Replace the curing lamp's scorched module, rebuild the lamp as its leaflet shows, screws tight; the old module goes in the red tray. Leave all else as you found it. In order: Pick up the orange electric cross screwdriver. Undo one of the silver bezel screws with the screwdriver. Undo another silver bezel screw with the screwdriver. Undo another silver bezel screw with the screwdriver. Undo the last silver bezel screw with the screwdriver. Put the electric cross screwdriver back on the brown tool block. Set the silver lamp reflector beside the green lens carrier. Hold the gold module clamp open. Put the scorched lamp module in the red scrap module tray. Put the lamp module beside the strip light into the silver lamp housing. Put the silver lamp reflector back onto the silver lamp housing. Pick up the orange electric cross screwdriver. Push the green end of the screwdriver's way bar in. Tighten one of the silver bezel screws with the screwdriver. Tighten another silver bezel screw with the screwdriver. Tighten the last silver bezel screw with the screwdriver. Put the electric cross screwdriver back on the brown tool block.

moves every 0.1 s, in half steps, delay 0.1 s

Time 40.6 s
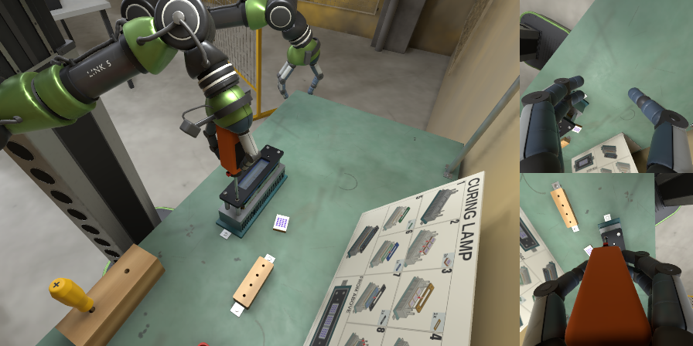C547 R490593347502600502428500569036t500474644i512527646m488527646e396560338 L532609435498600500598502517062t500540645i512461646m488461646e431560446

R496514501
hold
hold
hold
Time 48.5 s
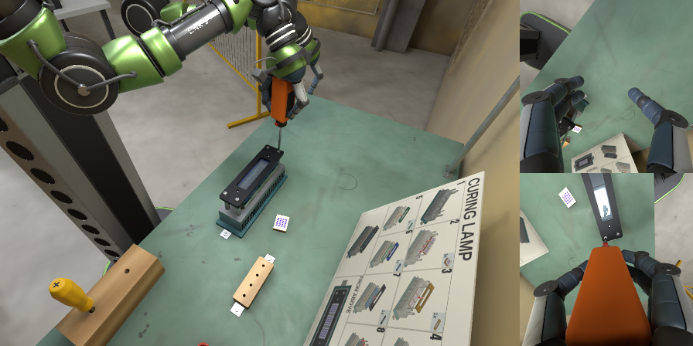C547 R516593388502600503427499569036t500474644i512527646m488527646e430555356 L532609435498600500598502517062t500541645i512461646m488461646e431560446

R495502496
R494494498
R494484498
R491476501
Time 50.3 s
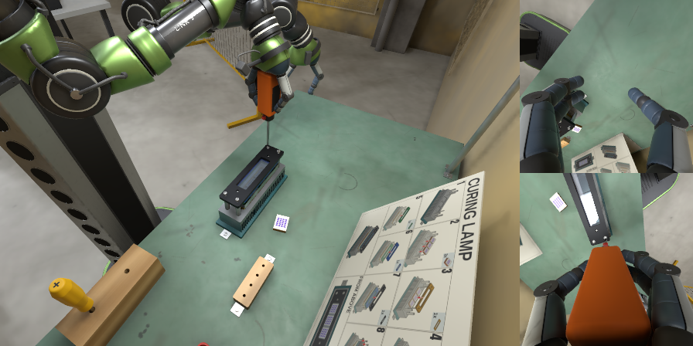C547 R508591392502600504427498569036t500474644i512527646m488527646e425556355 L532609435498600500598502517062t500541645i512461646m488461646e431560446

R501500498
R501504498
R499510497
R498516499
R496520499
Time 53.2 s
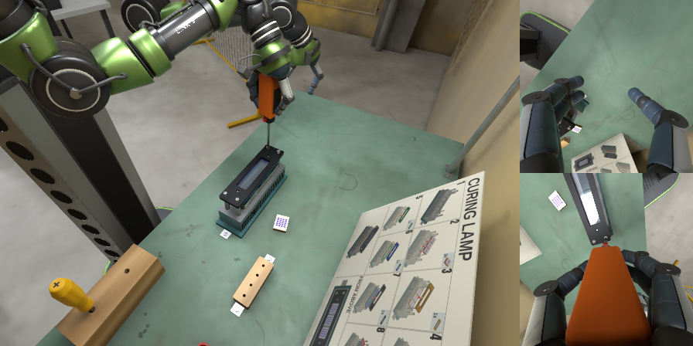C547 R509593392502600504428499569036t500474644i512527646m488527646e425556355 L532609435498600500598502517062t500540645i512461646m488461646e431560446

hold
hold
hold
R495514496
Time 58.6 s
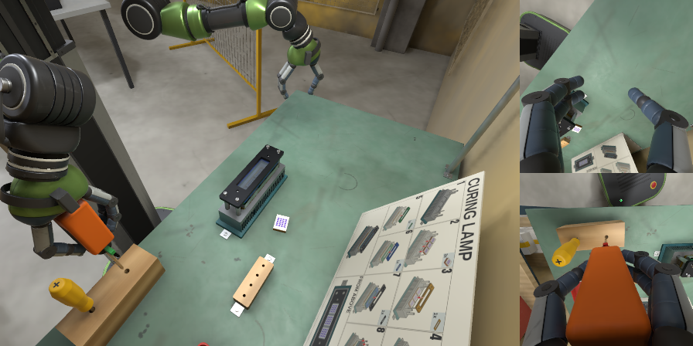C547 R433602309504600499548499588036t500474644i512527646m488527646e358549355 L532609435498600500598502517062t500541645i512461646m488461646e431560446

R499538502
R499536502
R497526501
hold
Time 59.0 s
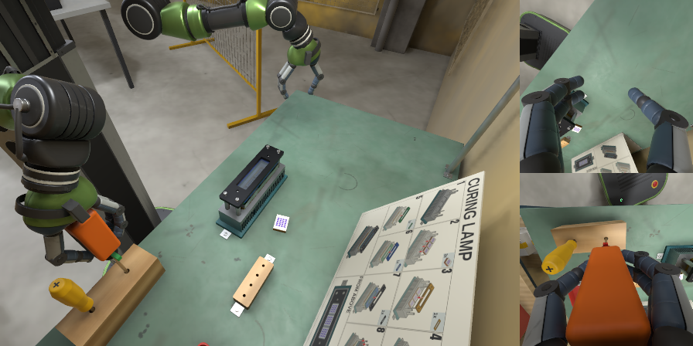C547 R433608309504600499548499588036t500474644i512527646m488527646e358549354 L532609435498600500598502517062t500541645i512461646m488461646e431560446

hold
hold
hold
R498516499
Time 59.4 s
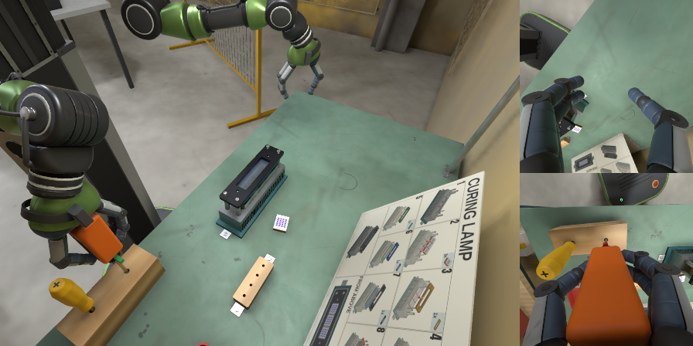C547 R433610309504600499548499588036t500474644i512527646m488527646e358549354 L532609435498600500598502517062t500540645i512461646m488461646e431560446

R498536499
R500552500
R499556502
R497548501
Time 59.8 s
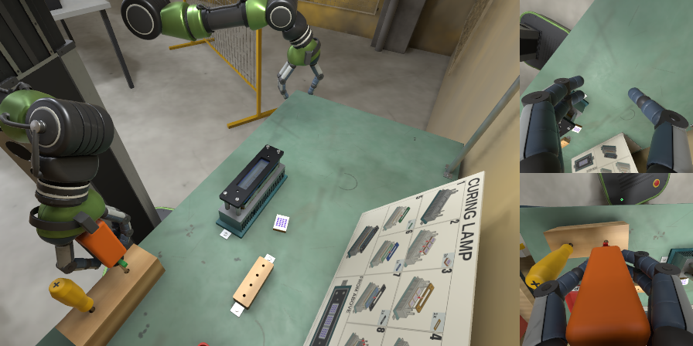C547 R434616309504600499548499588036t500474644i512527646m488527646e359549354 L532609435498600500598502517062t500541645i512461646m488461646e431560446

R497536501
R498522499
hold
hold
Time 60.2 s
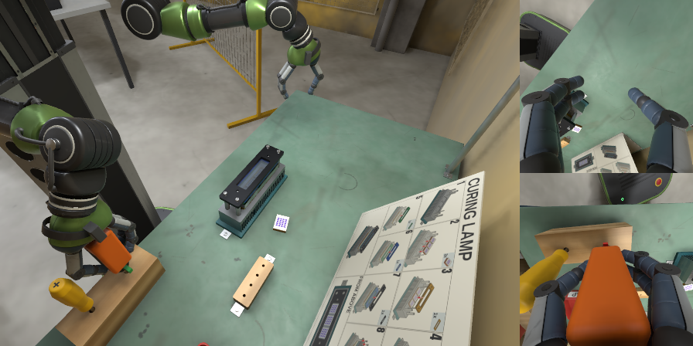C547 R433621309504600499548499588036t500474644i512527646m488527646e360549354 L532609435498600500598502517062t500540645i512461646m488461646e431560446

hold
hold
R498498499
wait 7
Rt500516496i500486497m500487497
Rt500505499i500496499m500496499
Rt500499500i500501500m500501500
Rt500498500i500502500m500502500
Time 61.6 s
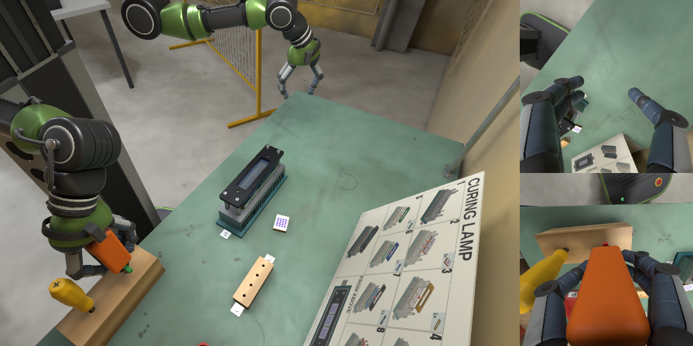C547 R433621309504600499548499588038t500473645i512528646m488528647e360549354 L532609435498600500598502517062t500541645i512461646m488461646e431560446

Rt500497500i500503500m500503500
Rt500496500i500504500m500504500
Rt500494500i500506500m500506500
Ri500504500
Rt500496501m500503500
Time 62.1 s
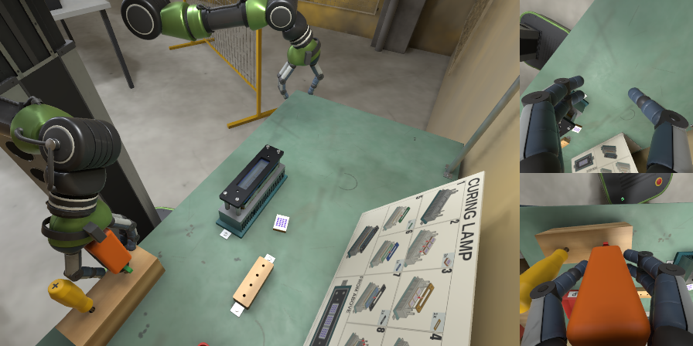C547 R433621309504600499548499588050t500466645i512534646m488534647e360549354 L532609435498600500598502517062t500541645i512461646m488461646e431560446

Ri500501500
hold
hold
hold
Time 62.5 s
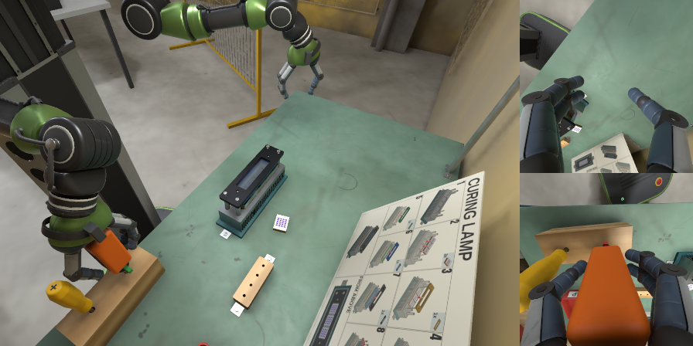C547 R433621309504600499548499588053t500464646i512535646m488535647e360549354 L532609435498600500598502517062t500541645i512461646m488461646e431560446

R497476501t500498500i500502500m500502500
R497450501t500493500i500507500m500507500
R497410501t500493500
R499382502
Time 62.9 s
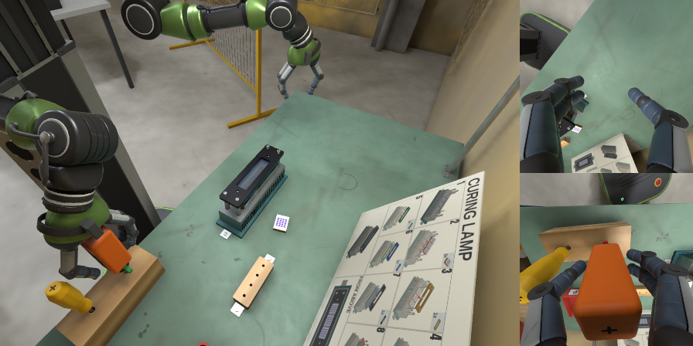C547 R433615309504600499548499588063t500459646i512539646m488539647e359549354 L532609435498600500598502517062t500541645i512461646m488461646e431560446

R499370502
R502372505
R512398513502494501500
R525426526499482502500
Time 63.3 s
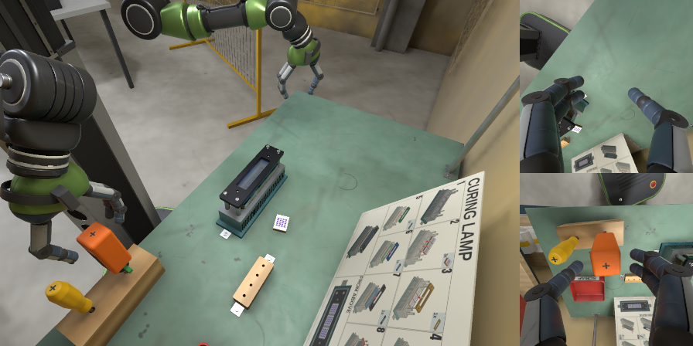C547 R434596310505600499547499588067t500457646i512541646m488541647e359549353 L532609435498600500598502517062t500541645i512461646m488461646e431560446

R543458540499464502500
R557478554499446504500
R564492558499434504500
R564500558501426504500
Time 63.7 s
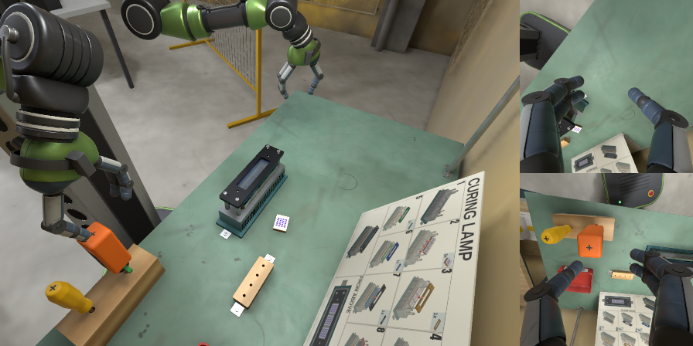C547 R442590317503600499525500597067t500457646i512541646m488541647e360551343 L532609435498600500598502517062t500541645i512461646m488461646e431560446

R562506558501424503500
R562510558501422503500
R564516560501422503500
R567522564501420503500
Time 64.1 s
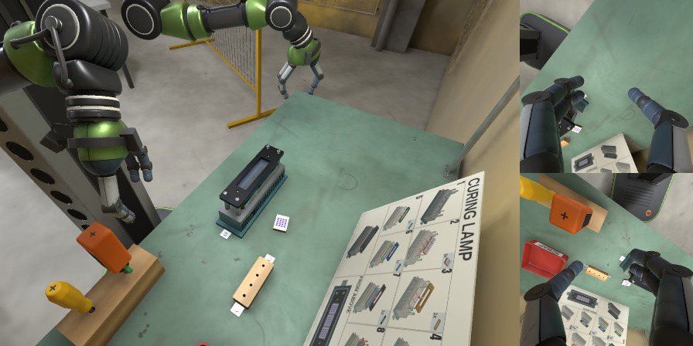C547 R452592326501600500484500599067t500457646i512541646m488541647e364553335 L532609435498600500598502517062t500540645i512461646m488461646e431560446

R570526567502420501500
R574530568502420501500
R575532571502422501500
R577534571502422501500
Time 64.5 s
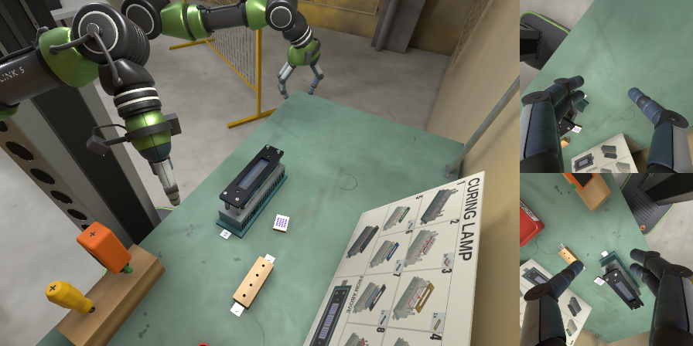C547 R463596336499600500444499583067t500457646i512541646m488541647e371555332 L532609435498600500598502517062t500540645i512461646m488461646e431560446

R582536575502426501500
R590540582503434499500
R598544589503454499500
R601546594503474499500
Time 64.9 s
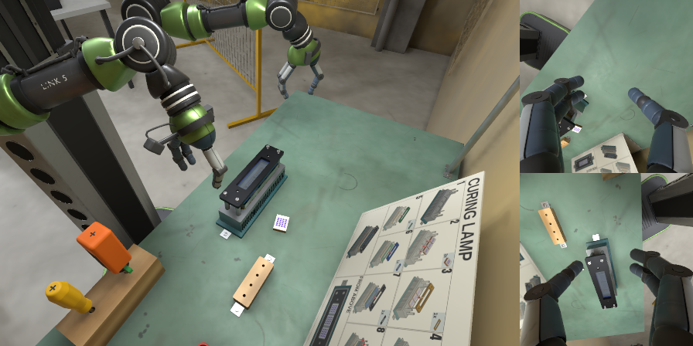C547 R477603349498600500418498558067t500457646i512541646m488541647e382558333 L532609435498600500598502517062t500541645i512461646m488461646e431560446

R604548596
R601548594
R588554582
R570562567
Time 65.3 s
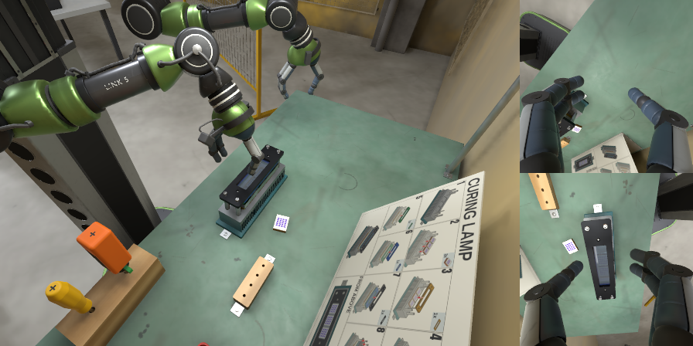C547 R493611363498600500416498554067t500457646i512541646m488541647e400560338 L532609435498600500598502517062t500541645i512461646m488461646e431560446

R546576546
R527584526
R511588512
R503584503
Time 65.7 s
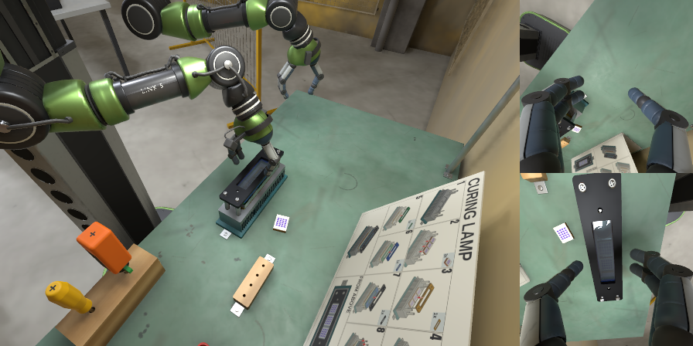C547 R499623369498600500416498554067t500457646i512541646m488541647e407560342 L532609435498600500598502517062t500541645i512461646m488461646e431560446

R499572502
R498554499
R498532499
R498516499
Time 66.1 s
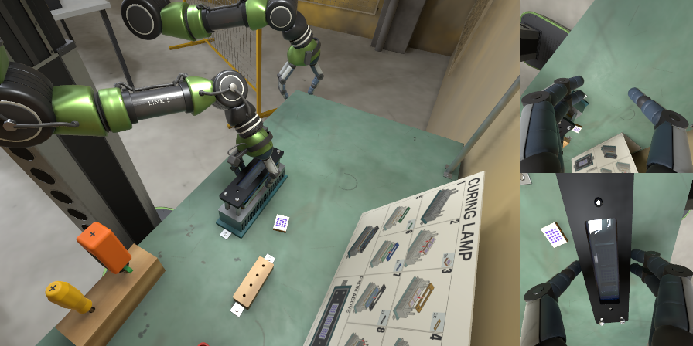C547 R499633369498600501416498554067t500457646i512541646m488541647e408560342 L532609435498600500598502517062t500541645i512461646m488461646e431560446

hold
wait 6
R496498499
R496496499
hold
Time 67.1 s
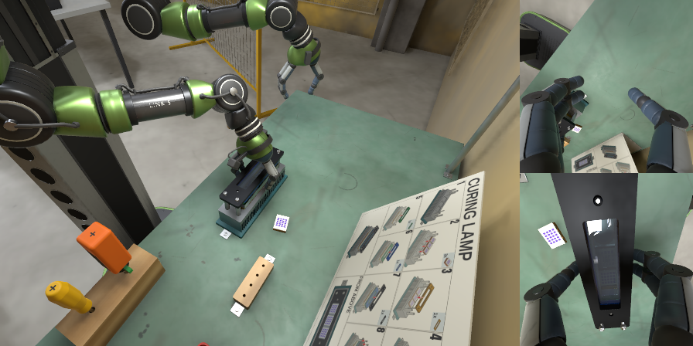C547 R499634369498600501416498554067t500457646i512541646m488541647e408560342 L532609435498600500598502517062t500540645i512461646m488461646e431560446

hold
hold
Rt500504500i500496500m500496500
Rt500512500i500488500m500488500
Rt500512500i500488500m500488500
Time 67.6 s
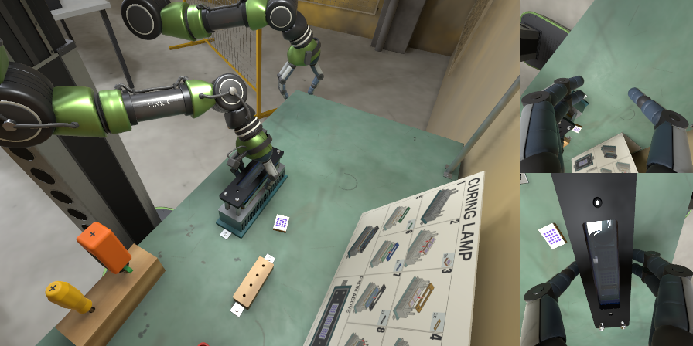C547 R499633369498600501416498554066t500458646i512541646m488541647e408560342 L532609435498600500598502517062t500541645i512461646m488461646e431560446

Rt500503500i500497500m500497500
Rt500509498i500494499m500494499
Rt500519495i500487497m500487497
Rt500524493i500482496m500483496
Rm500483496
Rt500525493i500480496m500480496
Rt500524493
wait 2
R498494499
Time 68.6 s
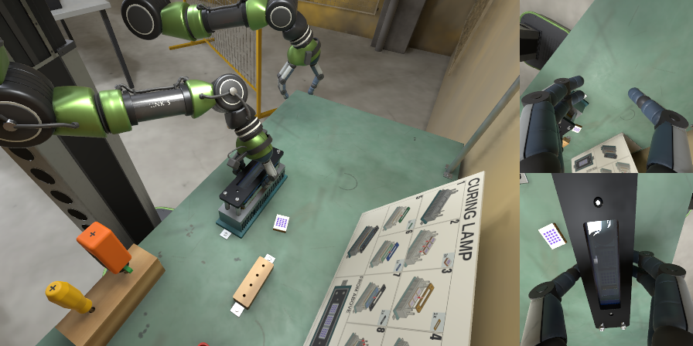C547 R499633369498600501416498554050t500466645i512533646m488533647e408560342 L532609435498600500598502517062t500541645i512461646m488461646e431560446

R498490499
R498486499
R497482501
R499478502
R499478502
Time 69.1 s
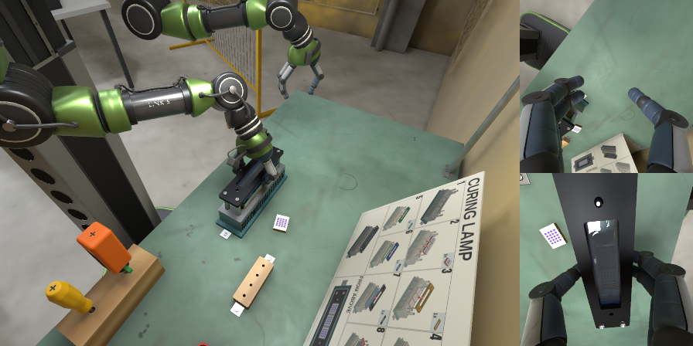C547 R499632369498600501416498554050t500466645i512533647m488533647e408560342 L532609435498600500598502517062t500540645i512461646m488461646e431560446

R498478499
R498474499
R498474499
R498476499
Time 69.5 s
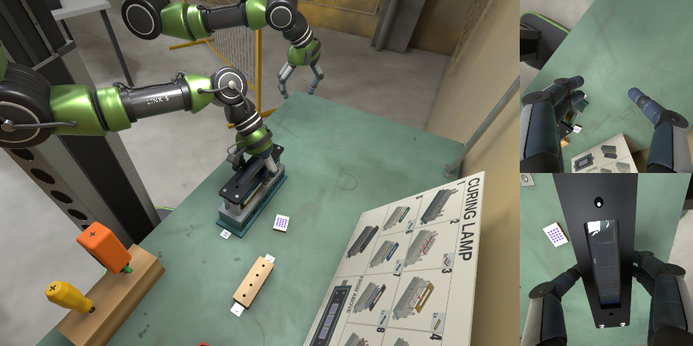C547 R499629369498600501416498554050t500466645i512533647m488533647e407560342 L532609435498600500598502517062t500541645i512461646m488461646e431560446

R498478499
R498478499
R498478499
R497480501
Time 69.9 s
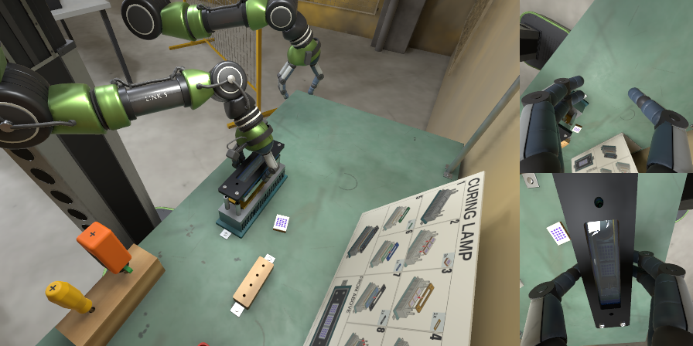C547 R499626369498600501416498554050t500466645i512533647m488533647e407560342 L532609435498600500598502517062t500541645i512461646m488461646e431560446

R497480501
R497478501
R498478499
R498478499
